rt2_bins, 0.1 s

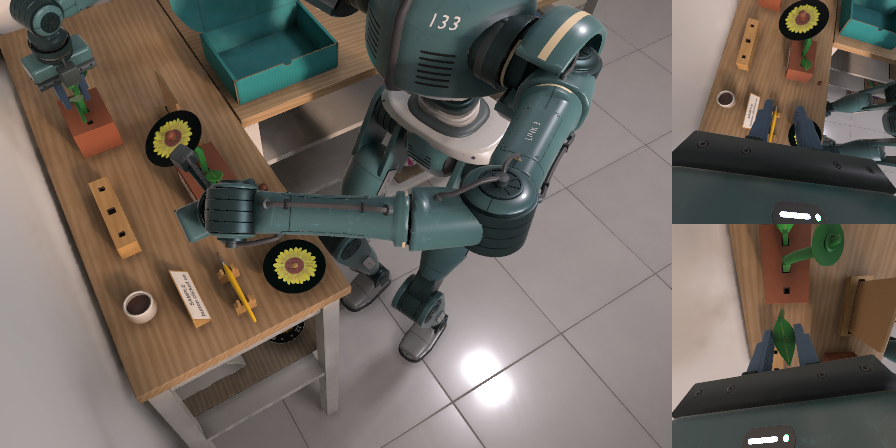R 500 -508 986, -1 -15 -99, -100 8 0, 28. L 514 -45 1067, -18 -63 -76, -96 27 0, 30. Base. Camera 747 438 1755, -41 -39 -82, -69 72 0

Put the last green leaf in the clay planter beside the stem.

0 126 122 125 128 128 118 192 128 128 128 128 128 128 185 128 128 128
